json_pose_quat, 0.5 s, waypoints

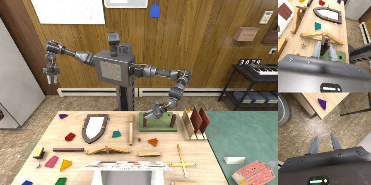R 438 -399 251, 40 8 -91, 92 -5 40, 39. L 401 452 154, 32 -75 -57, -92 -39 -1, 23. Base. Camera 1025 637 882, -73 -29 -62, -38 93 1
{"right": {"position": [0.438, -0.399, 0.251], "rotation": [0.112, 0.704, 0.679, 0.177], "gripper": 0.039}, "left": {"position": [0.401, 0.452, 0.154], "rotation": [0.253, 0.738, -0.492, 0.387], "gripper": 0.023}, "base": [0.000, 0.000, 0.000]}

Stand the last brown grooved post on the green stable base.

{"left": {"position": [0.401, 0.452, 0.144], "gripper": 0.000}}
